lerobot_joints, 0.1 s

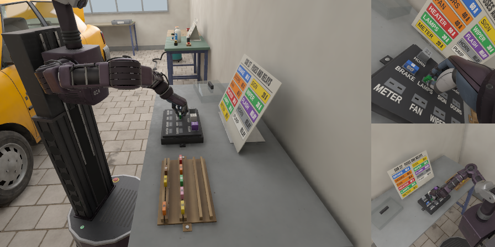R joints 100 12 -113 114 50 -68 101, 454 81 56, 2 1 -100, 96 27 2, 2, tips 12 32 103, 20 46 106, 5 47 105, -9 36 47, -18 35 43. Torso joints 619. Base. Camera 699 -754 526, -22 83 -51, 97 24 -2
{"j1.pos": 100.4, "j2.pos": 11.8, "j3.pos": -113.3, "j4.pos": 113.8, "j5.pos": 49.8, "j6.pos": -67.9, "j7.pos": 100.8, "grip.pos": 3, "thumb_x.pos": 12.3, "thumb_y.pos": 31.8, "thumb_z.pos": 103.2, "index_x.pos": 19.8, "index_y.pos": 46.5, "index_z.pos": 105.6, "middle_x.pos": 4.9, "middle_y.pos": 46.9, "middle_z.pos": 104.7, "ring_x.pos": -8.7, "ring_y.pos": 36.4, "ring_z.pos": 47.1, "little_x.pos": -18.4, "little_y.pos": 35.3, "little_z.pos": 43.1, "t1.pos": 619.1, "forward.pos": 0.0, "left.pos": 0.0, "turn_left.pos": 0.0}

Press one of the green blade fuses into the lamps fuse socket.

{"j1.pos": 101.5, "j2.pos": 11.6, "j3.pos": -113.6, "j4.pos": 114.2, "j5.pos": 51.2, "j6.pos": -67.6, "j7.pos": 100.8, "grip.pos": 0, "thumb_x.pos": 12.3, "thumb_y.pos": 30.8, "thumb_z.pos": 103.2, "index_x.pos": 19.8, "index_y.pos": 47.5, "index_z.pos": 105.6, "middle_x.pos": 4.9, "middle_y.pos": 47.9, "middle_z.pos": 104.7, "ring_x.pos": -8.7, "ring_y.pos": 36.6, "ring_z.pos": 46.8, "little_x.pos": -18.1, "little_y.pos": 35.3, "little_z.pos": 43.1, "t1.pos": 618.7, "forward.pos": 0.0, "left.pos": 0.1, "turn_left.pos": 0.0}
